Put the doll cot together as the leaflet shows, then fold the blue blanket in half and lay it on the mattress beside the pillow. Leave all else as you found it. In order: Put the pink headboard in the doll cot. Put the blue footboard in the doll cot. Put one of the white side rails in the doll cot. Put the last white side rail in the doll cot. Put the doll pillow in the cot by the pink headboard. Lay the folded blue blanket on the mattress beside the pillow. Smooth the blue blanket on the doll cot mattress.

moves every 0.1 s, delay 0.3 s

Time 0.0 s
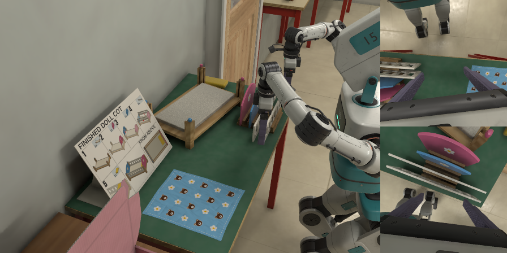C534 R610730659500600500517500598128e668676705 L572728576500600500483500401128e596672506

hold
R500498500 L500498500
R500494500e500494500 L500494500e500494500
R500489500e500488500 L500489500e500488500
R500484500e500483500 L500484500e500483500
R500480500e500481500 L500480500e500481500
R500475500e500479499 L500475500e501478501
R500475500e500479499 L500475500e501479501
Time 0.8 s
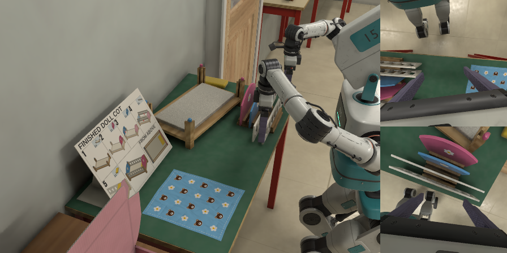C534 R610725659500600500517500598128e668672705 L572723576500600500483500401128e596667506

R500480500e500480500 L501480500e500481500
R500482500e500481500 L500482500e499481500
R500481500e500480500 L500481500e500480500
R500479500e500480500 L500479500e500480500
R500480500e500480500 L500480500e500480500
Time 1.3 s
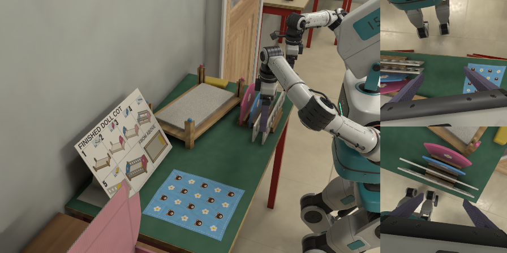C534 R610713659500600500517500598128e668661704 L572711576500600500483500401128e596656506

R500480500e500480500 L500480500e500480500
R500481500e500480500 L500481500e500480500
R500480500e500480500 L500480500e500480500
R500480500e500480500 L500480500e500480500
R500481500e500481500 L500481500e500480500
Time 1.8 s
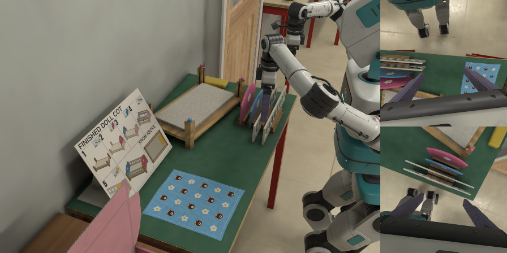C534 R610702659500600500517500598128e668650704 L572700576500600500483500401128e596645506

R500482500e500481500 L500482500e500481500
R500482500e500481500 L500482500e499481500
R500479500e500480500 L500480500e500480500
R500480500e500480500 L500480500e500480500
R500481500e500480500 L500480500e500480500
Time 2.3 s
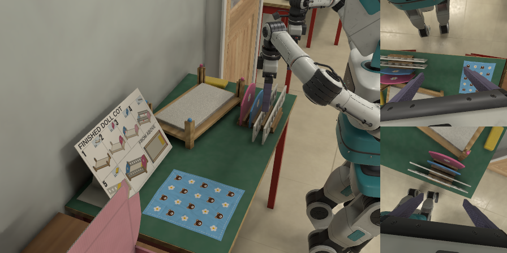C534 R610691659500600500517500598128e668639704 L572689576500600500483500401128e596634506

R500482500e500480500 L500481500e499481500
R500484500e500481501 L500485500e499481499
R500489500e500486501 L500490500e499485499
L500495500
hold
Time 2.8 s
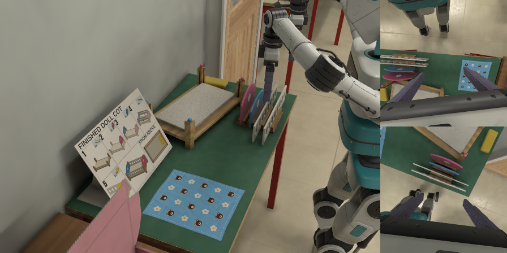C534 R610681659500600500517500598128e668628705 L572679576500600500483500401128e596623506

hold
hold
hold
R500499500
B506500497
B517500490
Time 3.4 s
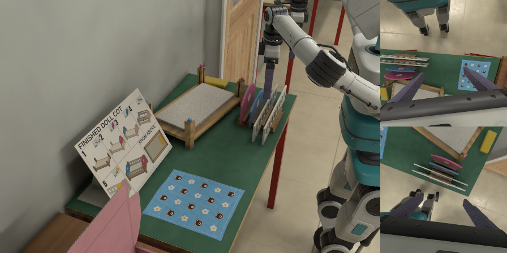C534 R610680659500600500517500598128e668626705 L572678576500600500483500401128e596622506

B531500482
B544499475
R498501501 B553498470
B558498467
L500500501 B560498466
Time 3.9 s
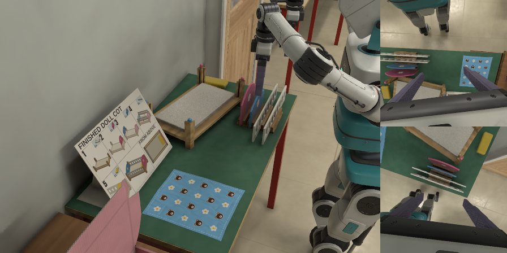C534 R602679665499600500522500598128e662626708 L561678583500600500478500402128e581621512

L500500501 B558498466
B552499469
B543499475
B532499482
L502499498 B518499489
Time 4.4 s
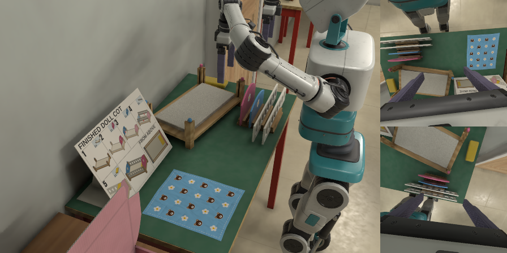C534 R583680682500600500534500594128e648626717 L531678607500600500466500406128e543622533

R501499499 B505500495
B498500493
B497500484
B496500473
R500501502 B496501464
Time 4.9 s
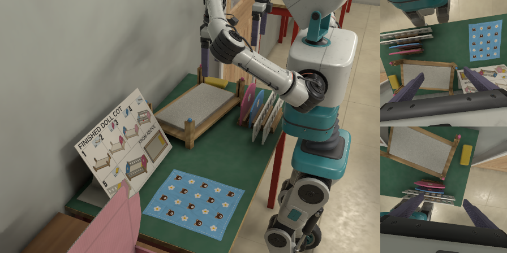C534 R579680687500600500538500592128e646626719 L525678614500600500462500408128e532622541

L501500501 B495501456
B493500448
R501500500 L500500501 B492500440
B492501434
B491501429
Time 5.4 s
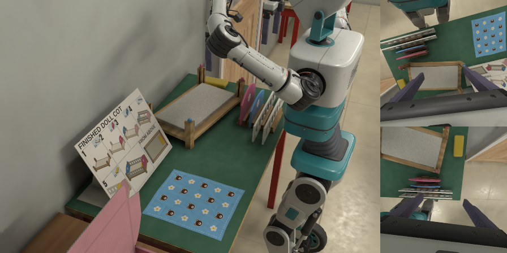C534 R596680693500600500551500586128e667626715 L532678629500600500449500414128e529622555

B490501425
L501499500 B489501422
B489500420
B490500420
B490501421
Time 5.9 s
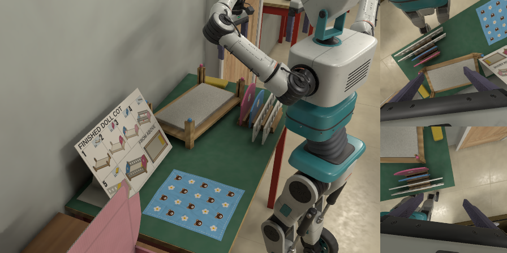C534 R630680696500600500573500568128e704627698 L550678652500600500427500431128e527622582

R500500500 B490501423
B490501426
B491501431
B491500436
B492500443
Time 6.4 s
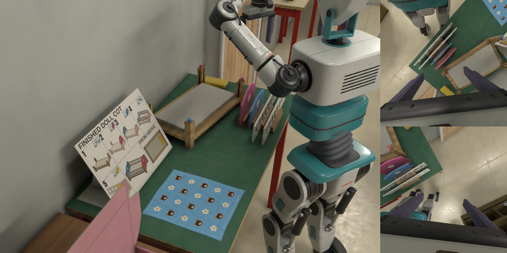C534 R666680689500600500590500544128e738627669 L577678671500600500410500456128e534621610

B493500450
L499500500 B495501458
R499500501 B496500467
R498500501 B497500477
L499500500 B498500487
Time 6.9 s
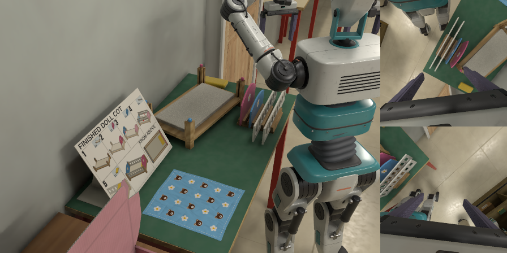C534 R690680678500600500597500524128e755627643 L599678678500600500403500475128e544621628

hold
hold
hold
hold
L500500499
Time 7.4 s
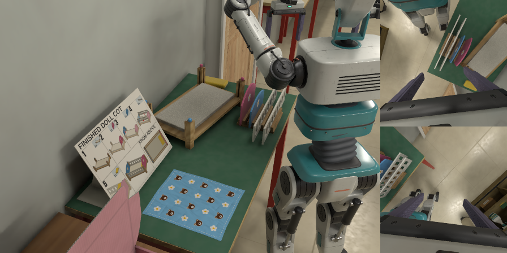C534 R694680675500600500598500520128e758626638 L603678679500600500402500480128e546622632

hold
hold
L497504499500493500460
L493509497500485500460
L489514495500477500460
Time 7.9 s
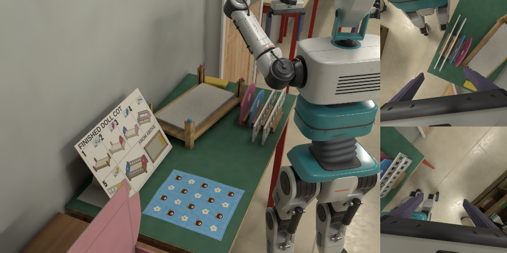C534 R694680675500600500598500520128e758626638 L603678679500600500402500480128e546622632

L486517494500471500500
L485519494500467500460e486500489
L484520494500466500460e487499489
L484520493500466500460e487500489
L484519493500466500460e487501490
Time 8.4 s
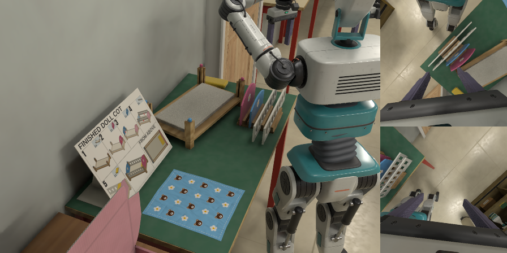C534 R694680675500600500598500520128e758627638 L597685677500600500421500439088e540622628

L484519493500466500460e488501490
L484520494500466500478e489501490
L484520494500466500500e490502490
L485519493500466500500e490502490
L485519493500466500500e490502491
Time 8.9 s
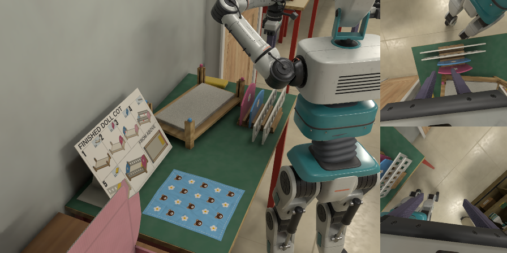C534 R694680675500600500598500520128e758626638 L588697673500600500474500403040e533623622

L484519493500466500500e491502491
L484520494500466500500e492502491
L484520494500466500500e492502491
L485519493500466500500e489508493
L485519493500466500500e485515494
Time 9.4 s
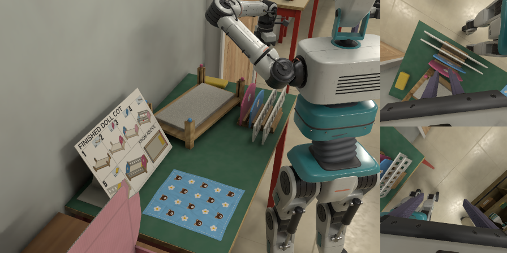C534 R694680675500600500598500520128e758627638 L580707669500600500538500407030e528624617

L484520493500467500500e483520494
L485518494500469500500e487516494
L489513496500476500500e492509495
L493509497500484500500e494508497
L497505498500492500500e496506498
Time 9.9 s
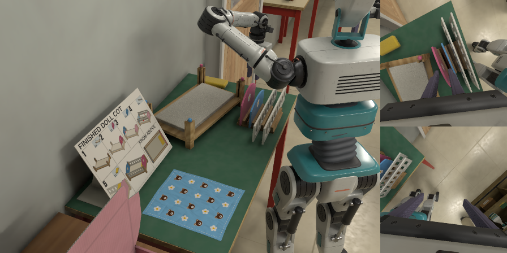C534 R694680675500600500598500520128e758626638 L571718665500600500585500447030e521631613

Le499503500
hold
hold
hold
hold
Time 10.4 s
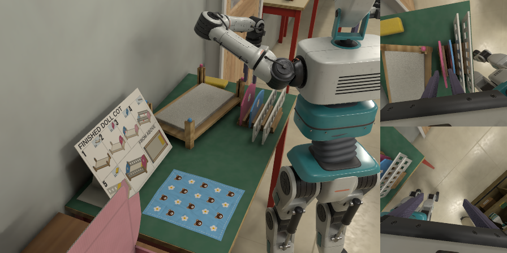C534 R694680675500600500598500520128e758626638 L569720664500600500592500460030e519634612

hold
L499511502500499500500
L499522504e499513508
L499531503e497521510
L500536501
L500537500
L500534500e500519509
L500527500e498522506
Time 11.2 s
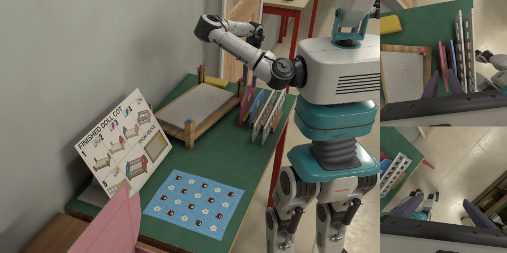C534 R694680675500600500598500520128e758626638 L569731665500600500592500461030e519641616

L500519500
L500510500
hold
hold
L500500500500500500470
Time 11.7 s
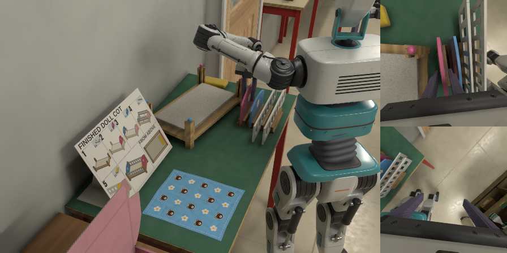C534 R694680675500600500598500520128e758626638 L569746665500600500592500461030e518649619

hold
hold
hold
hold
hold
L499498500
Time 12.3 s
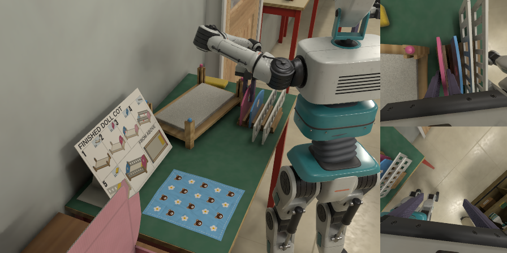C534 R694680675500600500598500520128e758626638 L569746665500600500592500461008e518649619

L499491500
L499482500
L500471500
L500463501
L500461500
L500463500
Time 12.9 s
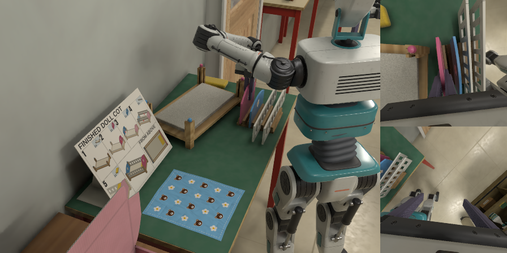C534 R694680675500600500598500520128e758626638 L569741665501600500592499461007e517646617

L500471500e502486495
L500480500
L500490500
hold
hold
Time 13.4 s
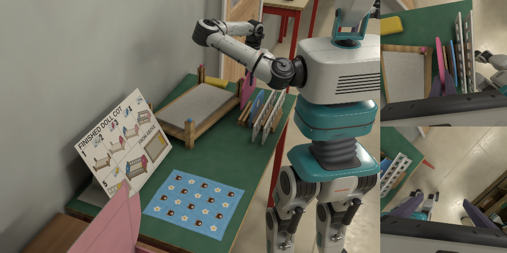C534 R694680675500600500598500520128e758626638 L569722665500600500592500461007e517639613

L500490500500499500500
L499477502500498500500
L496466507500494500500
L491462513500488500500
L485470522500480501500
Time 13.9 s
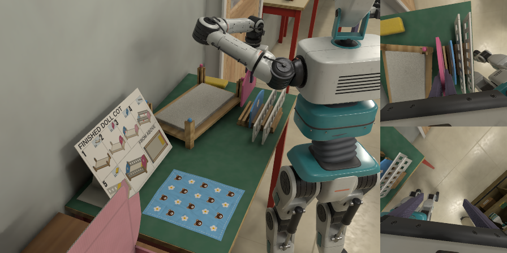C534 R694680675500600500598500520128e758626638 L569718666500600500593500462007e517638612

L479482530500472501500
L476492534500469500500e509494510
L475498535500468500500
L475500535501467501500
L475501535501467501500
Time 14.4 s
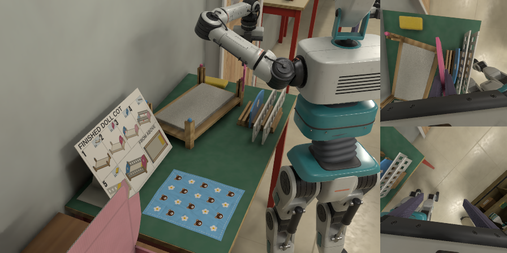C534 R694680675500600500598500520128e758626638 L561703676500600499600500497007e521633614

L475500535501468501500
L476500535501468501500
L477503532501470501500
L480505528501474500500
L486508520501481500500
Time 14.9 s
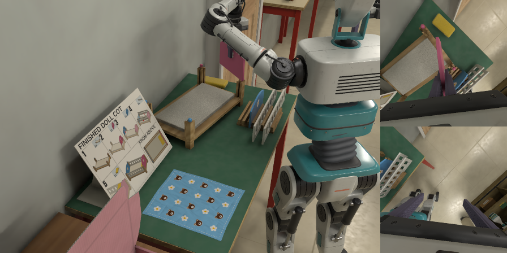C534 R694680675500600500598500520128e758626638 L547703695500600499583500556007e528634625

L491510512500489501500
L496507505
hold
L500500500501500500500
hold
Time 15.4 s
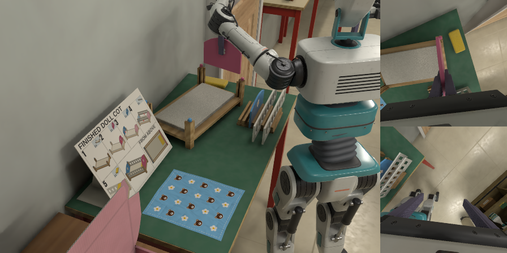C534 R694680675500600500598500520128e758626638 L539707706500600499557500582007e533638632

L500499500500500500500
hold
L501501500
L500509500
L499517500
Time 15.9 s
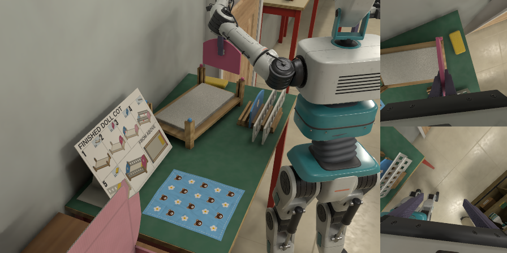C534 R694680675500600500598500520128e758626638 L539707706500600500557500582007e533638632

L499518500
L500515500
L500514500
L500515500e500503501
L500521500
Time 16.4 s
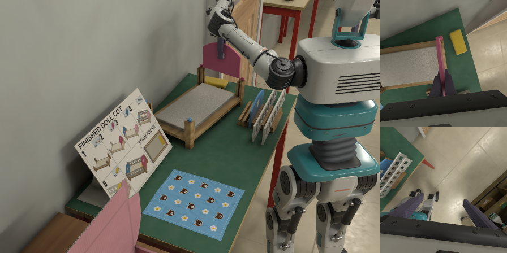C534 R694680675500600500598500520128e758626638 L539713707500600500557500582007e532641632

L501528500
L500533499
L499532500
L499525500
L500517500
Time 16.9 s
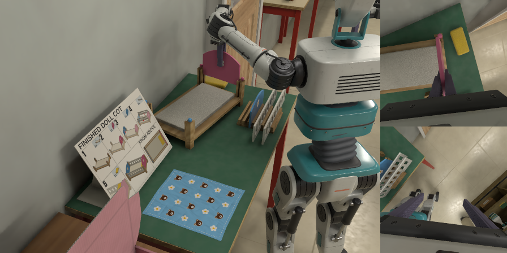C534 R694680675500600500598500520128e758626638 L539726707500600500557500582007e531646633

L501511500
L501509500
L500505500
hold
hold
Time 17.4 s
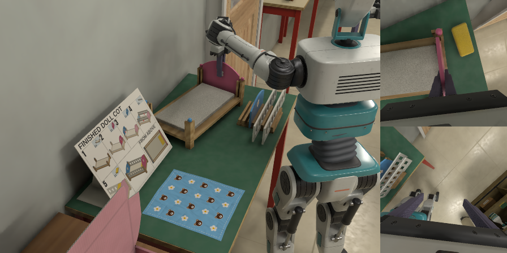C534 R694680675500600500598500520128e758626638 L539737706500600500557500582008e531650634

L500500500
hold
hold
hold
hold
hold
hold
hold
L500500500500500500522
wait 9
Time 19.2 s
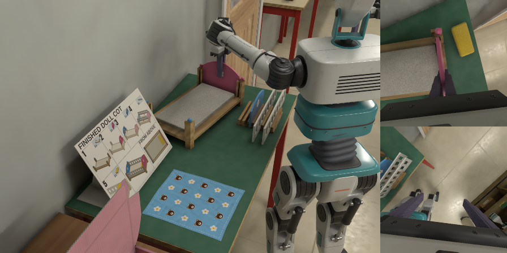C534 R694680675500600500598500520128e758626638 L539737707500600500557500582007e531650634

L500498500
L500490500
L500479500
L500465500
L500454499
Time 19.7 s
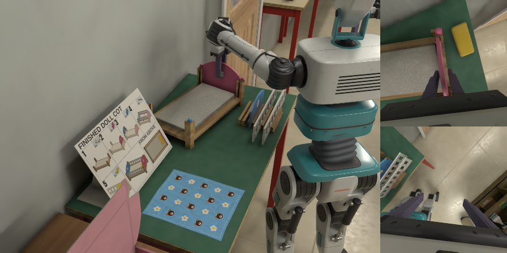C534 R694680675500600500598500520128e758626638 L539735706500600500557500582029e531649634

L500450499
L502455497500502500500
L508471491499507500500
L514488483499514500500
L522503474500522500500
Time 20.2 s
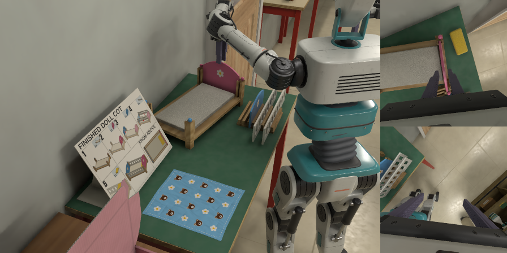C534 R694680675500600500598500520128e758626638 L539712706500600501558500581029e531640631

L528511467500528500500
L532516463499531500500e486498482
L533516462499532499500e488499485
L534516461499532499500e489501487
L534516462500533499500
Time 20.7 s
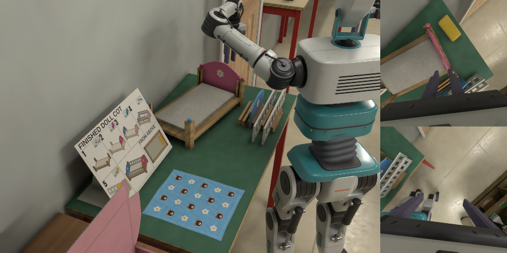C534 R694680675500600500598500520128e758626638 L552713692499600500587501549029e525637622

L534517461500533500500
L533516462499532500500
L529514466499528499500
L525512471499524499500
L518509479499517500500
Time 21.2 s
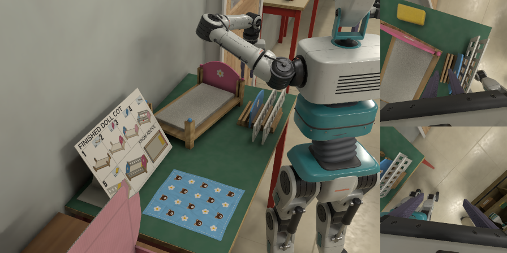C534 R694680675500600500598500520128e758626638 L571722671499600501599501490029e520638617

L511506487499511500500
L506503493e501498500
L502501498500501499500
hold
hold
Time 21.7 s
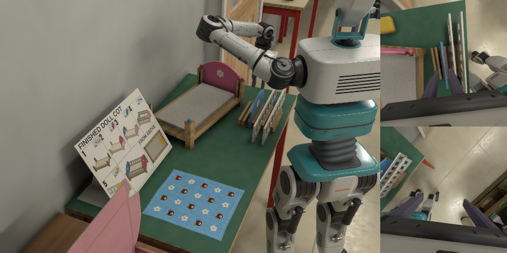C534 R694680675500600500598500520128e758626638 L579726661500600500592500462029e521639618

hold
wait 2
L500508500
L500518500
L500527500
L500531500500499500500
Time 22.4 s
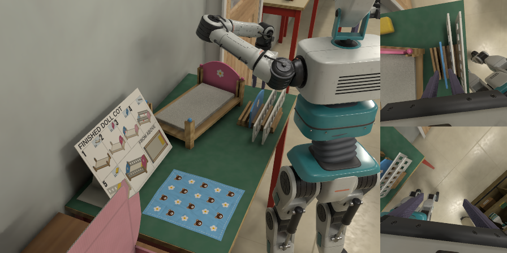C534 R694680675500600500598500520128e758626638 L579727661500600500592500462029e521639618

L500532500
L500532500e503512509
L500530500e504511509
L500527500e504510508
L500521500e503510506
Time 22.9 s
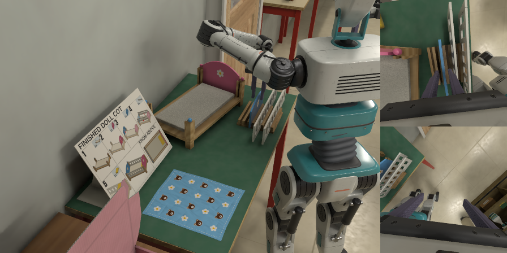C534 R694680675500600500598500520128e758626638 L579744661500600500593500463029e522646623

L500515500
L500508500
hold
hold
L500499500500500500470
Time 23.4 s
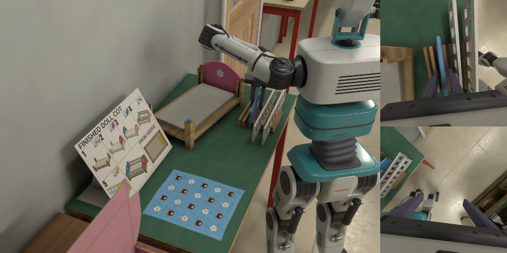C534 R694680675500600500598500520128e758626638 L579754661500600500593500463029e523651626

hold
hold
hold
hold
hold
L499499500
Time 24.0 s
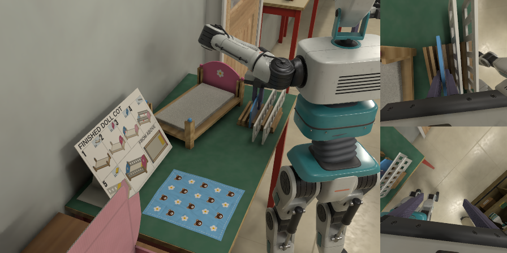C534 R694680675500600500598500520128e758626638 L580754661500600500593500462008e523651626

L499490500
L500479500
L500468501
L500462500
L500467500
L500477500
